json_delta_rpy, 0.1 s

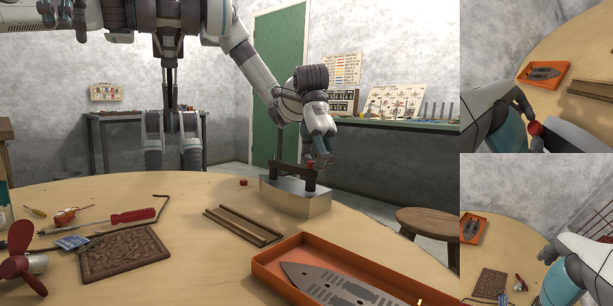R 612 -211 423, 0 0 -100, 100 0 0, 119, tips 21 -14 152, 30 130 154, 6 130 155. L 657 315 114, -1 -1 -100, -99 15 1, 18, tips 24 -31 133, 25 -85 135, 9 -54 92. Base. Camera 1236 -54 291, -95 25 -21, 25 97 0

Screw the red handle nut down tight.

{"left": {"position": {"x": -1.1, "y": 0.1, "z": 0.1}, "rotation": {"roll": 0.1, "pitch": 0.0, "yaw": 12.1}, "grip": 0.15, "thumb": {"thumb_x": 0.0, "thumb_y": -1.5, "thumb_z": 0.0}, "index": {"index_x": 0.0, "index_y": 2.3, "index_z": -0.1}}}
